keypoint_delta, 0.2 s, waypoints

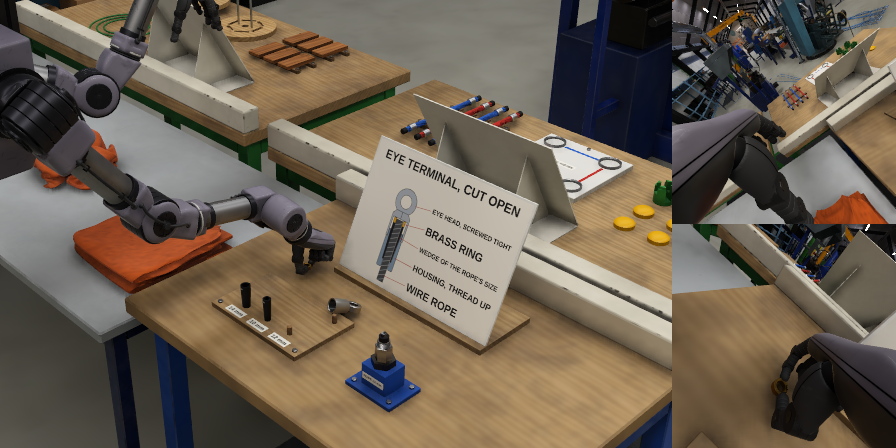R -60 1334 2054, 0 100 0, 59 0 80, 7, tips 15 29 108, 22 59 110, 5 44 65, -12 41 58, -27 39 53. L -316 851 2294, 0 100 0, -73 0 -69, 96, tips 15 12 123, 26 -105 124, 5 -106 125, -16 -106 122, -40 -102 103. Base. Camera 1338, 0 51 86, 100 0 0

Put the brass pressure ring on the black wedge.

R501473501503501505495501494t501504498i500496498m500500501r500500500l500500500 L500500500 B500500500
